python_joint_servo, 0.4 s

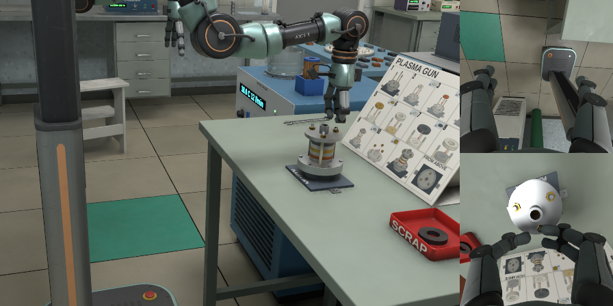R joints 21 11 79 10 -100 -78, 529 -313 153, 0 0 -100, 25 97 0, 14, tips 0 -17 130, 12 15 130, -12 15 131. L joints -23 31 139 30 -110 114, 276 291 225, 0 0 -100, 0 -100 0, 126, tips 0 75 145, 12 -74 147, -12 -74 147. Torso joints 945. Base. Camera -148 -1393 554, 32 87 -37, 94 -33 4
right.servo_j([0.373, 0.184, 1.370, 0.175, -1.749, -1.355])
right.gripper.move(0.014)
right.move_thumb(0.000, -0.017, 0.130)
right.move_index(0.012, 0.015, 0.130)
right.move_middle(-0.012, 0.015, 0.131)
left.servo_j([-0.404, 0.535, 2.419, 0.522, -1.912, 1.987])
left.gripper.move(0.126)
left.move_thumb(0.000, 0.075, 0.145)
left.move_index(0.012, -0.074, 0.147)
left.move_middle(-0.012, -0.074, 0.147)
torso.move(0.945)
base.move(0.000, 0.000, 0.000)

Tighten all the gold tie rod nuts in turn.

right.servo_j([0.392, 0.165, 1.292, 0.157, -1.686, -1.829])
right.move_thumb(0.000, -0.016, 0.129)
right.move_middle(-0.012, 0.016, 0.130)
